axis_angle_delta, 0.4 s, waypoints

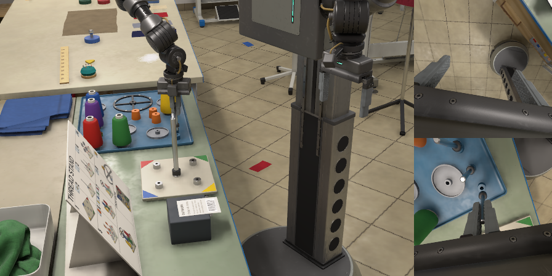R 342 -274 118, 0 0 -100, -70 72 0, 7. L 367 478 412, 0 0 -100, 0 -100 0, 110. Base. Camera 1359 1268 984, -53 -71 -47, -79 61 -3

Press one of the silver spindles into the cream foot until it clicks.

right position: 1.4 5.2 3.5; rotation: 0.05 0.00 -1.00 1.5; gripper: 0.0
left position: 0.0 0.0 0.0
base: 0.0 0.0 0.0
